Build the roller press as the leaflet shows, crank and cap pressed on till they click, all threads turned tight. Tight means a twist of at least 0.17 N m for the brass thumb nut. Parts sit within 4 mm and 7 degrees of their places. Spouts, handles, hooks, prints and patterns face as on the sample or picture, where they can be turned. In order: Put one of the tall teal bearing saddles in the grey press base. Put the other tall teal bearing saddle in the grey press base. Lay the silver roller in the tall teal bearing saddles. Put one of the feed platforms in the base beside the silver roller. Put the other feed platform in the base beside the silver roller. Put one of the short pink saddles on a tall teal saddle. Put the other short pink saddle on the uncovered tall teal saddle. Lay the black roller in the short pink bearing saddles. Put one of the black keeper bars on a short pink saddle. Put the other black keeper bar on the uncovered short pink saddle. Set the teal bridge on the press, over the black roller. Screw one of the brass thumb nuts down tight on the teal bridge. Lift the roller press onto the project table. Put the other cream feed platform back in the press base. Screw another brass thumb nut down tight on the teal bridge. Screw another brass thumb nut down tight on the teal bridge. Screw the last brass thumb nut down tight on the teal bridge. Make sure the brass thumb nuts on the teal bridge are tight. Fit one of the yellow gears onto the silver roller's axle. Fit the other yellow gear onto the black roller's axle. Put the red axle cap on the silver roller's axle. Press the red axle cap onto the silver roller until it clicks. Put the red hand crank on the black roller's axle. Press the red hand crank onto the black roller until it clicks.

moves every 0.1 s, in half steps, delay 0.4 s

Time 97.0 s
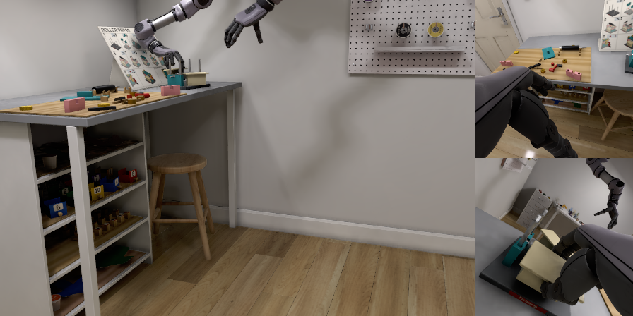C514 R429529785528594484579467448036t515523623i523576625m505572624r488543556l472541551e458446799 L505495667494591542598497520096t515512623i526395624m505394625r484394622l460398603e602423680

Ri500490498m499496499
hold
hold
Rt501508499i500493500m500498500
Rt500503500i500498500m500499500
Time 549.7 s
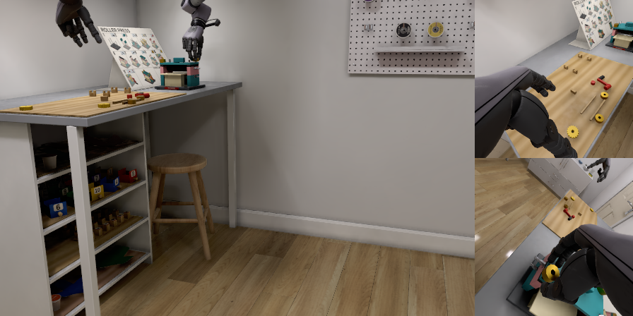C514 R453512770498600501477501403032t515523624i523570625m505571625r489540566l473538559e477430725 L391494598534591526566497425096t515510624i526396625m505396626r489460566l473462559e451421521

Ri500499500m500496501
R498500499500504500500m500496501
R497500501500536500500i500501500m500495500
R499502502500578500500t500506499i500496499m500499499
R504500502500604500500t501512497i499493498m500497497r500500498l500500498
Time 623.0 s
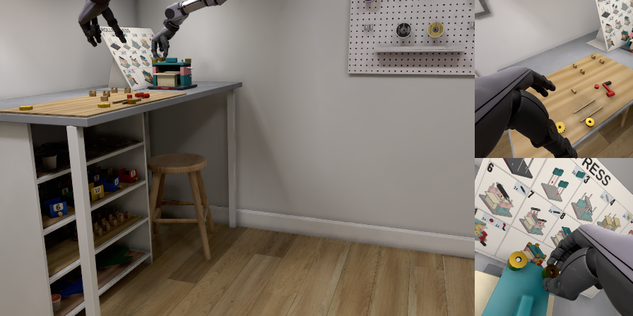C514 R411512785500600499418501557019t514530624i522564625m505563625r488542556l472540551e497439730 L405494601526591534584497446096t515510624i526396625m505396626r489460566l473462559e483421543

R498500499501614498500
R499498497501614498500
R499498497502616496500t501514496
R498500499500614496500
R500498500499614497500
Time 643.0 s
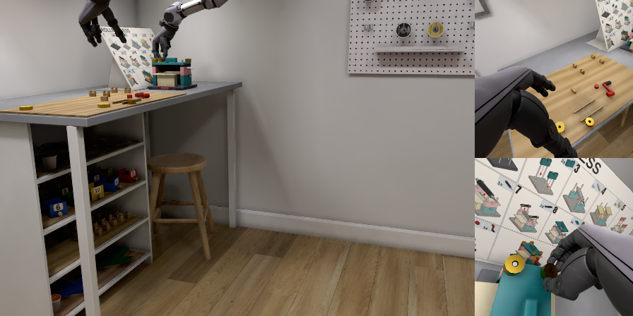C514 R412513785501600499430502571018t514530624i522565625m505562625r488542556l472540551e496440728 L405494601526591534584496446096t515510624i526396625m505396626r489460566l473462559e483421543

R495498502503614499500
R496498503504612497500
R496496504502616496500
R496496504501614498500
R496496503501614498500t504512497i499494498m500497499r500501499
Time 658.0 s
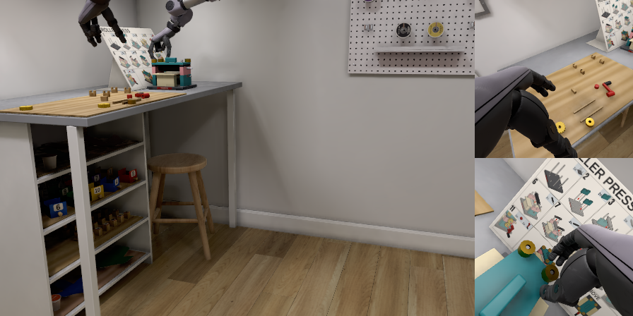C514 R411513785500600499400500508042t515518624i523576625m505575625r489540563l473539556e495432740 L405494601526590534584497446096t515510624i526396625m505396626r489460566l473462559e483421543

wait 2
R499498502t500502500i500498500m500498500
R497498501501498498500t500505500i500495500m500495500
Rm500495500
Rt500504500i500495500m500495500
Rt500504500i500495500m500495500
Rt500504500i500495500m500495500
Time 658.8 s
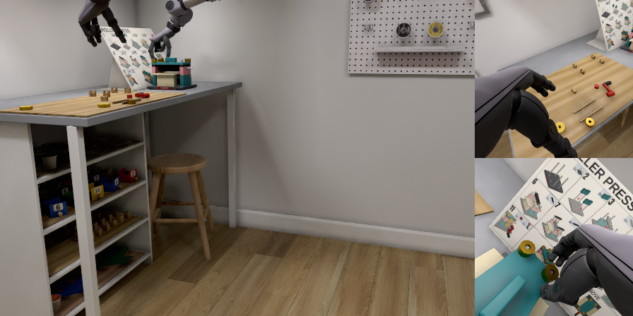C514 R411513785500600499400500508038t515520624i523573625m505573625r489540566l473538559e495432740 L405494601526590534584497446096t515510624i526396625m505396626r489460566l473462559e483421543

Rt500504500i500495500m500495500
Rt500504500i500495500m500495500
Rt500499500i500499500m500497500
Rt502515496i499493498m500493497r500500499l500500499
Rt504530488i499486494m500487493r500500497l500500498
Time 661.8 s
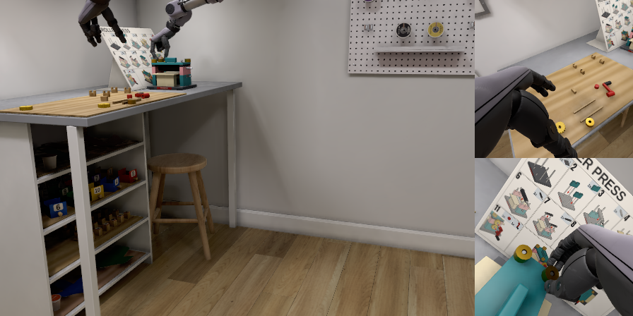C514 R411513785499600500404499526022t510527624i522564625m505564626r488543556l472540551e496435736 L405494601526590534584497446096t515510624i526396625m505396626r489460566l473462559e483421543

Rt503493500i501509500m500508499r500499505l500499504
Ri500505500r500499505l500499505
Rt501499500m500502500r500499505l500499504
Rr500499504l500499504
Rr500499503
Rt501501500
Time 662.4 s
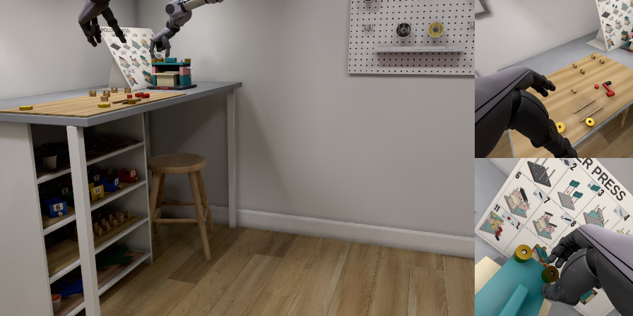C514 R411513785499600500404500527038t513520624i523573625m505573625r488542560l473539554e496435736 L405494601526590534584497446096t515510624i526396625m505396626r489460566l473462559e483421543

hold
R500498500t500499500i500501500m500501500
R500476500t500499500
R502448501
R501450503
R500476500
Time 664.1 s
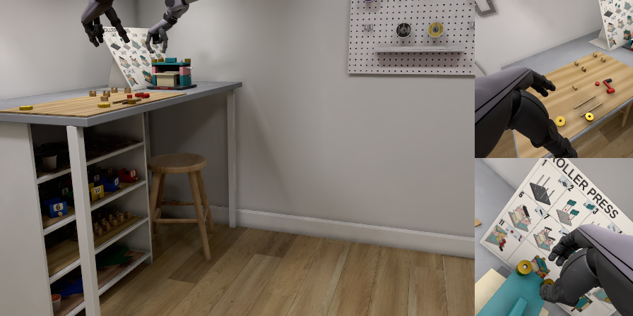C514 R408504779499600500403500523042t515518624i523575625m505576625r489540566l473538559e500430738 L410494595524590535586496449096t515510624i526396625m505396626r489460566l473462559e490421540

B442532570
B445531567
B450528561
B458524552
B466519542
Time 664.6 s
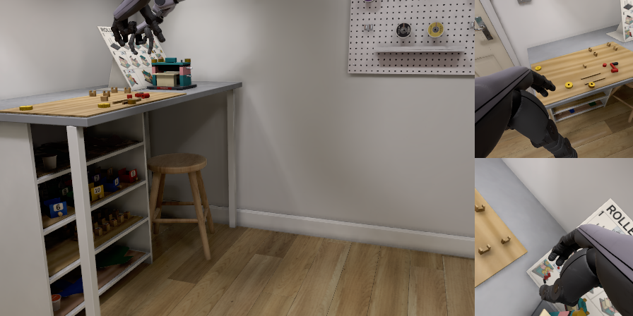C514 R398504742500600500400500500042t515518624i523575625m505576625r489540566l473538559e497430722 L440494563516590540595497470096t515510624i526396625m505396626r489460566l473462559e531421527

B475514530
B486508517
hold
hold
hold
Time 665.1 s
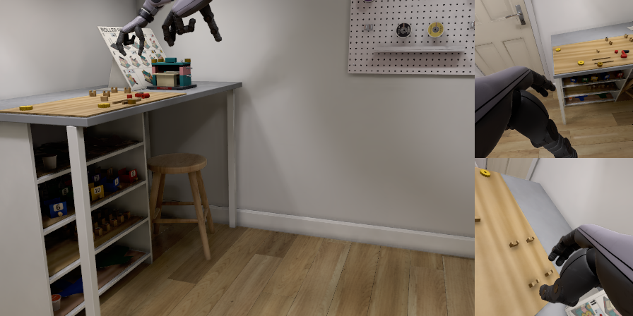C514 R397505705500600500402500479042t515518624i523575625m505576625r489540566l473538559e497430707 L476494539507590542600497491096t515510624i526396625m505396626r489460566l473462559e572421524

hold
hold
hold
R504502478500490500500
R510506453500478500500
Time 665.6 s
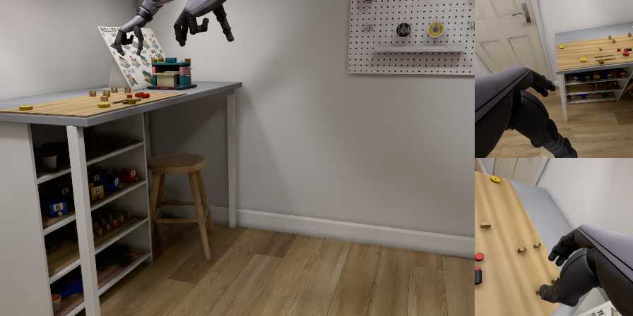C514 R397504701500600499403500476042t515518624i523575625m505576625r489540566l473538559e497430705 L481494537506590542600497494096t515510624i526396625m505396626r489460566l473462559e578421524

R515518425500468500500
R518528409500460500500
R518534400500456500500
R517534402500454500500
R518534400498454499500
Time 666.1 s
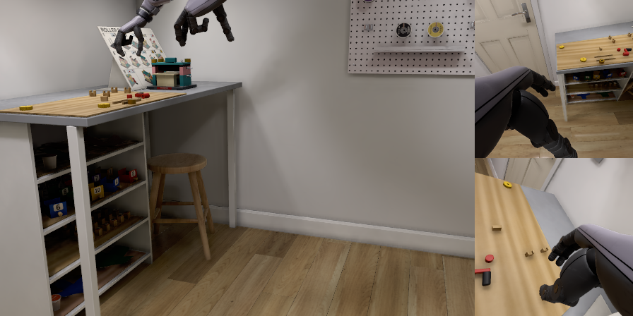C514 R399506694500600500406500466042t515518624i523575625m505576625r489540566l473538559e498431704 L481494537506591542600496494096t515510624i526396625m505396626r489460566l473462559e578421524

R521534399498454499500
R520534401500456500500
R520536401501454498500
R518536400501454498500
R518534400500454500500
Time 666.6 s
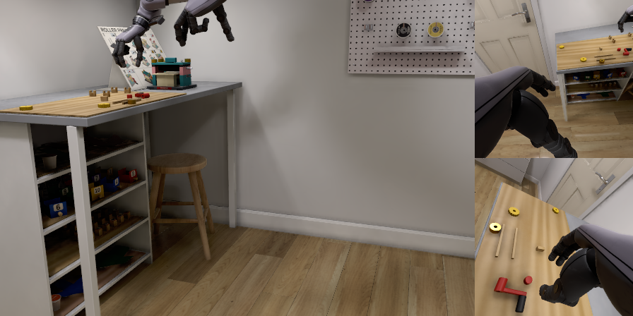C514 R404515667500600500428499431042t515518624i523575625m505576625r489540566l473538559e498442688 L481494537506591542600496494096t515510624i526396625m505396626r489460566l473462559e578421524

R519532407500458500500
R516528419500464500500
R512524435500470500500
R510520449500476500500
R505516471501486498500
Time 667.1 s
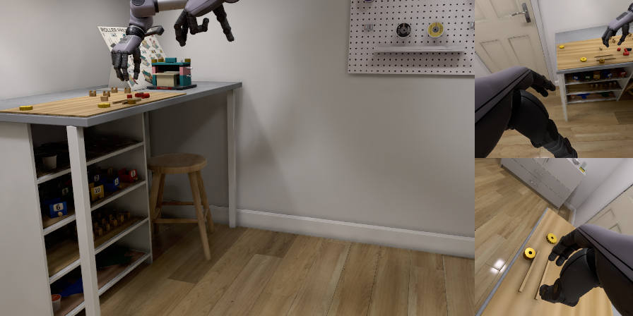C514 R409524640500600500462500407042t515518624i523575625m505576625r489540566l473538559e493451666 L481494537506591542600496494096t515510624i526396625m505396626r489460566l473462559e578421524

R502514487
R502510496500498500500
hold
hold
hold
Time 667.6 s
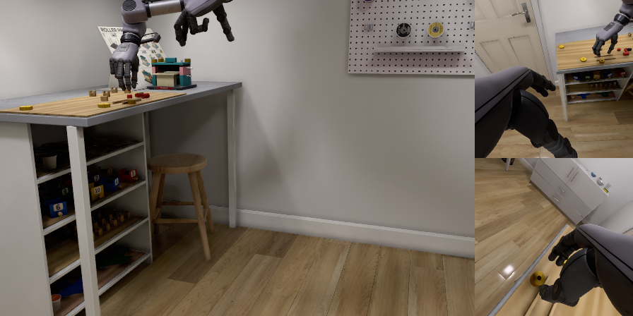C514 R412530627500600500483500401042t515518624i523575625m505576625r489540566l473538559e488453651 L481494537506591542600497494096t515510624i526396625m505396626r489460566l473462559e578421524

hold
hold
R499500502
hold
R499500502
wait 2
R501520498500502500500
R500538496
R500540496
R499532497t500501500i500499500m500498500
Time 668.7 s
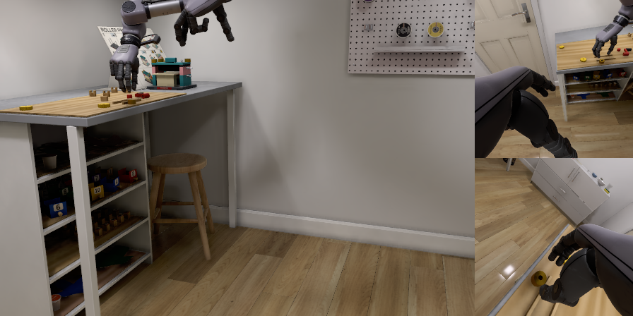C514 R412531627500600500484500401042t515518624i523575625m505576625r489540566l473538559e487453651 L481494537506590542600497494096t515510624i526396625m505396626r489460566l473462559e578421524

R500524500t500505500i500495500m500495500
R500514500m500495500
R500506500t500504500i500495500m500495500
Rt500503500i500495500m500495500
Rt500503500i500495500m500495500
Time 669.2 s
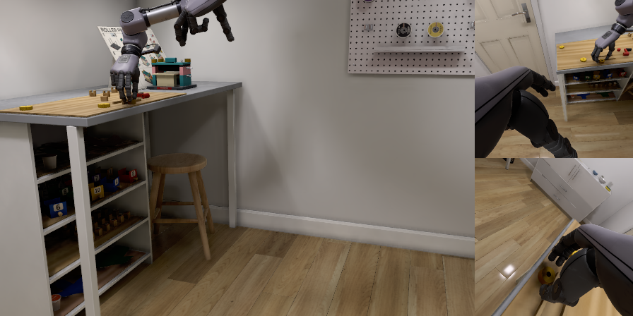C514 R412539626500600500483500402041t515519624i523575625m505574625r489540566l473538559e484453650 L481494537506591542600497494096t515510624i526396625m505396626r489460566l473462559e578421524

Rt500503500i500495500m500495500
Rt500504500i500495500m500495500
Rt500504500i500495500m500495500
Rt500499500i500500499m500494500
Ri500501500m500497500
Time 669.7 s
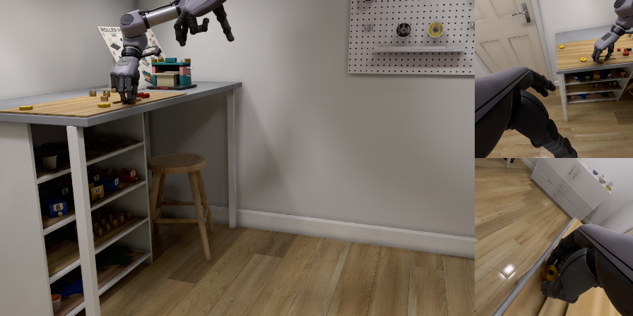C514 R412540626500600500483500402026t515525624i522566625m505566625r489540566l473538559e483452649 L481494537506590542600497494096t515510624i526396625m505396626r489460566l473462559e578421524

Rt501508498i500496499m500498498
Rt501514497i499493499m500497498r500500497l500500497
R502498501t501510498i500495499m500498498
R500478500i500494499m500497499r500500497
R500456504500498500500t501510498i499493498m500496498r500500497l500500498
R497440525500492500500t501511498l500500498
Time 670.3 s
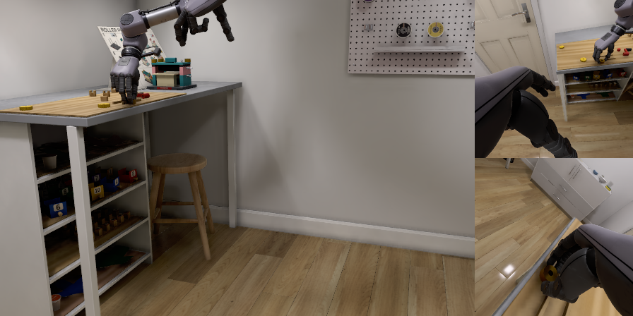C514 R412540626500600500483500402022t515525624i522564625m505560626r489540566l473538559e483452649 L481494537506590542600497494096t515510624i526396625m505396626r489460566l473462559e578421524

R493438550500482500500t501512497m500495498r500500497l500500498
R490446575500474500500t501514496i499492497r500501497l500501498
R488452592498468499500t501515496i499491497m500494498l500501498
R488458601500464500500t502516496r500501498l500501498
R489462599500464500500t502515496i499490497r500501498l500501498
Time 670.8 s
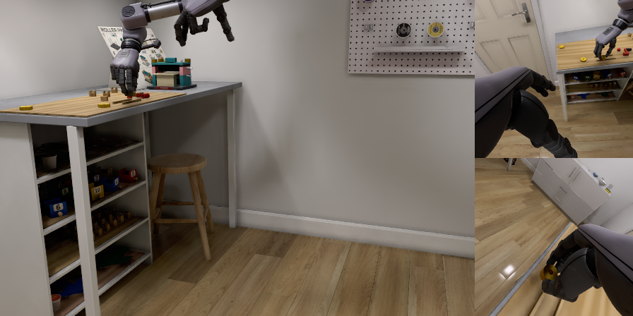C514 R412532628500600500485500401020t515527624i522563626m505561625r489540561l473538555e486453652 L481494537506590542600496494096t515510624i526396625m505396626r489460566l473462559e578421524

R490462598500464500500
R489460599501464498500
R490460598501464498500
R488460597500464500500
R489460599500464500500
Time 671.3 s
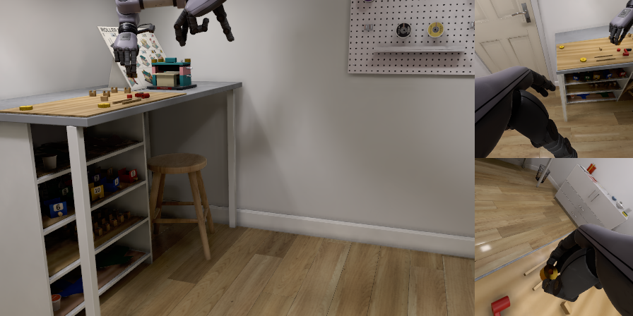C514 R409520652499600500514500401019t515528624i522563625m505560625r488542557l472539552e479448671 L481494537506590542600497494096t515510624i526396625m505396626r489460566l473462559e578421524

R490460598500466500500
R491462591502468501500
R492468579503470499500
R492478565501474498500
R493486555500480500500
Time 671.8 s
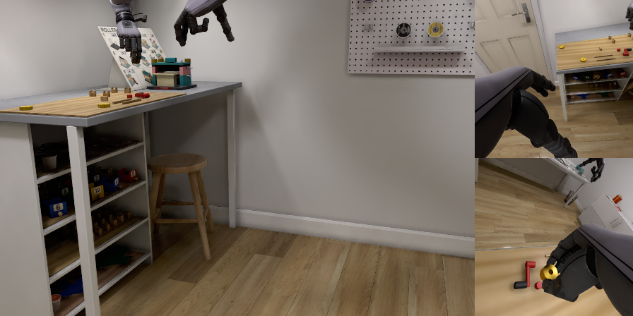C514 R406509678499600500546500411019t515528624i522563625m505560625r488542556l472540551e468439684 L481494537506590542600497494096t515510624i526396625m505396626r489460566l473462559e578421524

R497494538502486501500
R499498524503490499500
R497500510t502510498i499492498m500497499r500501499l500501499
R498500504
hold
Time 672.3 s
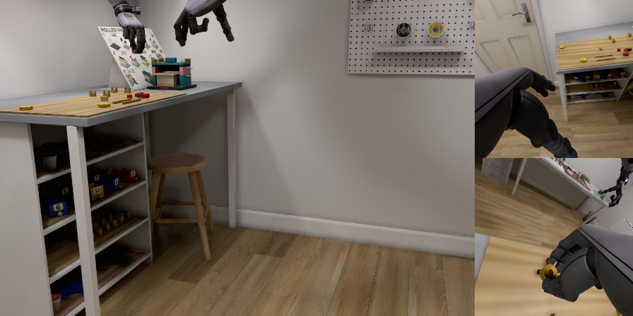C514 R404502698498600499567500426019t515528624i522563625m505560625r488542556l472540551e457432689 L481494537506590542600497494096t515510624i526396625m505396626r489460566l473462559e578421524

hold
B501499499
B504498492
B511495479
B518492464
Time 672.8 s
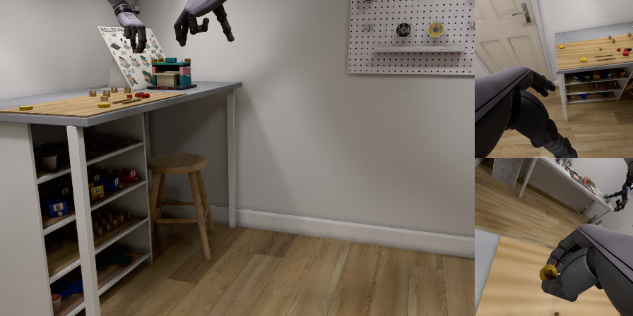C514 R404501702499600500570501429019t515527624i522563626m505560625r488543555l472541550e455431688 L481494537506590542600497494096t515510624i526396625m505396626r489460566l473462559e578421524

B525488450
B530485440
Rt501512497 B534483432
Rt501514496i499491497m500496498 B536481427
Rt501515496i499490497m500495498 B536481427
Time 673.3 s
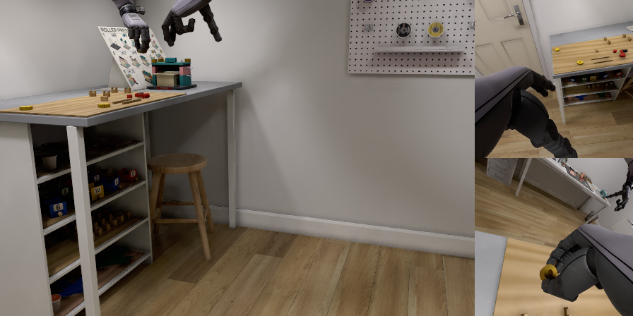C514 R406501711499600500565501424019t515527624i522563626m505560625r488543555l472541550e456431693 L471494541509591542599497486096t515510624i526396625m505396626r489460566l473462559e569421522

Rt501516496 B535482429
B532484436
B527487446
B522489455
B515493469
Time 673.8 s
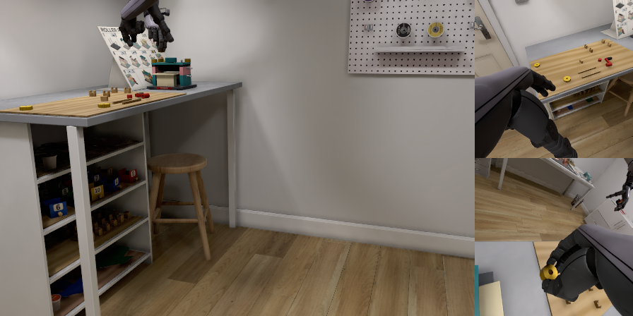C514 R422501743499600500543501410019t515528624i522563626m505560625r488543555l472541550e464431711 L440494561520590538592496461096t515510624i526396625m505396626r489460566l473462559e531421517

B507496485
hold
hold
hold
hold
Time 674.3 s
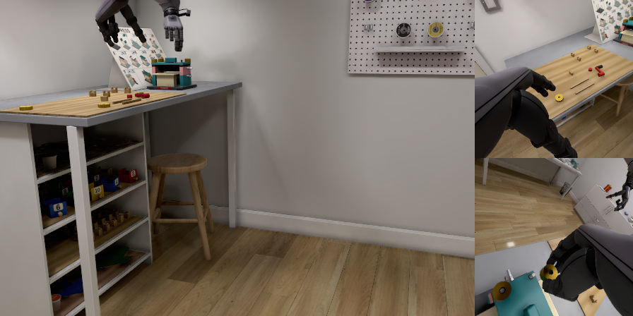C514 R435501761499600501527501404019t514528624i522563626m505560625r488543555l472541550e473431723 L423494579526590534584496446096t515510624i526396625m505396626r489460566l473462559e502421520

hold
R510510498
R519518498499502497500t503515496
R516514499
hold
hold
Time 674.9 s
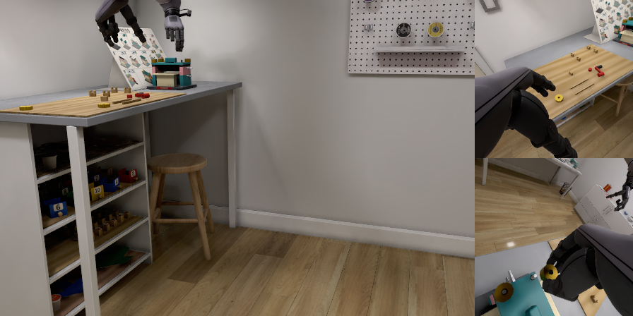C514 R435501760499600501527501404019t514528624i522563626m505560625r488543555l472541550e474431724 L424494578525590534584497446096t515510624i526396625m505396626r489460566l473462559e502421520

hold
hold
hold
hold
R501500498
hold
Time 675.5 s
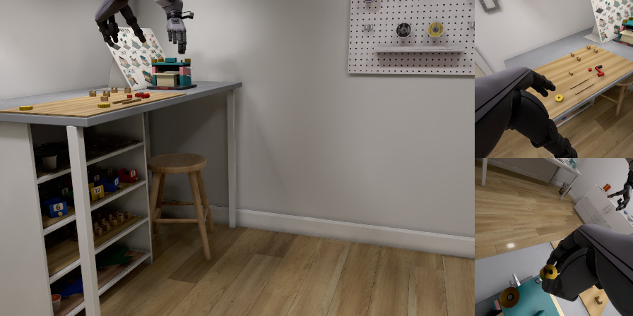C514 R438504760500600500526500403019t515528624i522563626m505560625r488543555l472541550e475431724 L424494579526590534584497446096t515510624i526396625m505396626r489460566l473462559e502421520

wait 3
R499504502
R497508501
R496510498
R498510499
R499510502t501512497m500498499
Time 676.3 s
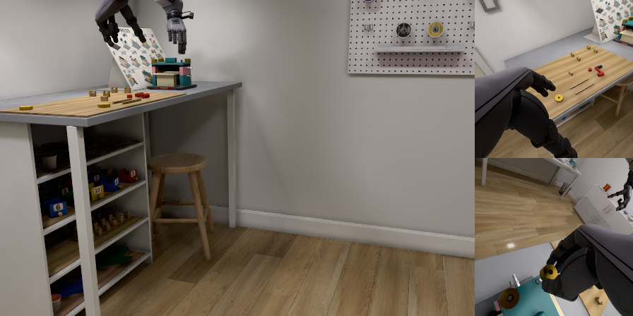C514 R438504760500600500526500403019t515528624i522563626m505560625r488543555l472541550e475432723 L424494579526590534584497446096t515510624i526396625m505396626r489460566l473462559e502421520

R498510504t501510497i499491497
R497512501
R498512499
R498510499
R499510502
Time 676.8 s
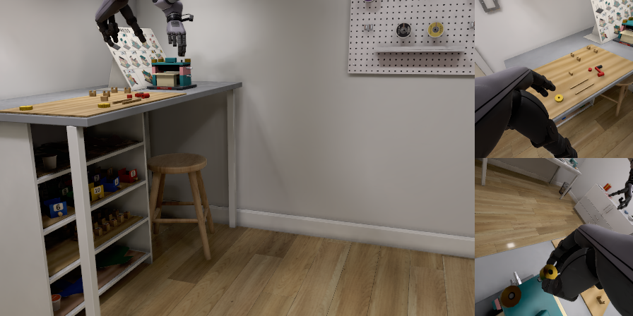C514 R438507760500600500526500403019t515528624i522563626m505561625r488543555l472541550e472431723 L424494579525590534584497446096t515510624i526396625m505396626r489460566l473462559e502421520

R500512500
R500510500
R500508500
R499506502
R500506500
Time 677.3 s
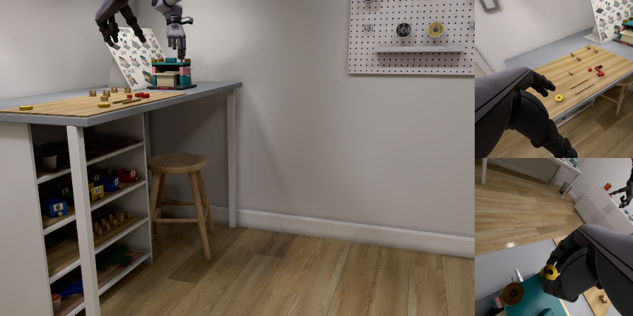C514 R437510760500600500526500403019t515527624i522563625m505560625r488543555l472541550e468431723 L424494579525590534584497446096t515510624i526396625m505396626r489460566l473462559e502421521

hold
hold
R499500502499544502500
R501500503499590502500
R503500504500610500500t501511497m500499500
